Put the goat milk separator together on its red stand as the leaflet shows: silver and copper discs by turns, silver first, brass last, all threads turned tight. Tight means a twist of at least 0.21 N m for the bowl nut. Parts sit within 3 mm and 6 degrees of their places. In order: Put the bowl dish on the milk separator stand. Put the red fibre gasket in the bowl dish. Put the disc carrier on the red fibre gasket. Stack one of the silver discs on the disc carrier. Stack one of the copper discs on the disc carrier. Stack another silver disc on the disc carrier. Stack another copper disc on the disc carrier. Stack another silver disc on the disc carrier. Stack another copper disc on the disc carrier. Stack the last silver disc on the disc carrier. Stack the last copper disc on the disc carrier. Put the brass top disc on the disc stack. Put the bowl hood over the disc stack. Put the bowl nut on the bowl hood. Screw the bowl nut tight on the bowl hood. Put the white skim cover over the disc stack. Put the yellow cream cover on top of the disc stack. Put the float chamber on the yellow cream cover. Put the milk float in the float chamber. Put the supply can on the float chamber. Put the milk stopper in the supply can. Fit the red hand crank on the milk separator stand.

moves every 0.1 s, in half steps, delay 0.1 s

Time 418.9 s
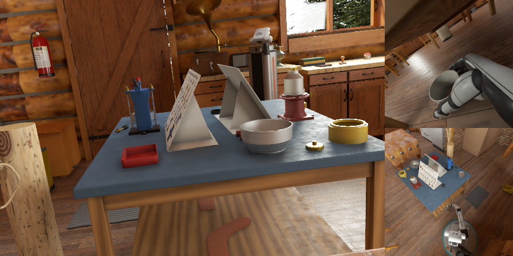C514 R557759726589539476474500404136t521485675i530649677m506649678r482650673l460647646e538650819

R515498497
hold
hold
Rt500507501i500493501m500497500r500497500l501498501
Rt500510501i500490501m500495500r500495500l501497502
Rt500508501m500495500r500495500
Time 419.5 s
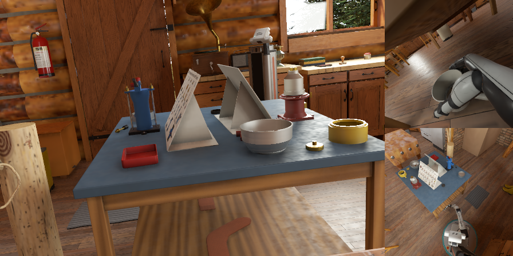C514 R559759726589539476474500403135t521489676i530643678m506647678r482648673l460646646e539650818

R500498500t500506500i500494500m500495500r500495500
Rt500506500i500499500m500495500r500495500l500497502
Rt500505500m500495500r500495500l500497502
Rt500500501m500495500r500495500
Rt500499500m500495500r500495500l500497502
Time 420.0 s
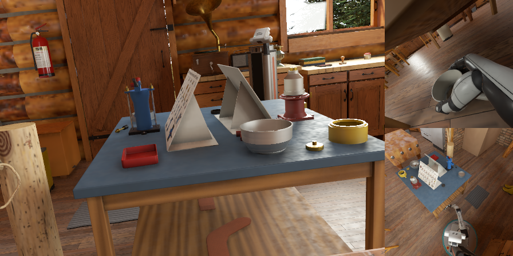C514 R559759726589539476474500403120t522498676i530639678m506639678r482639673l461641649e539650818

Rt500501500i499498500m499500500r500495500l500495502
Rt500511501i499494501m500499500r500496500l500495502
Rt500520502i500490502m500497501r500498500
Rt501527501i500487502m500494500r500497501
Rt500525501
hold
Rr500497500
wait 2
R499488504
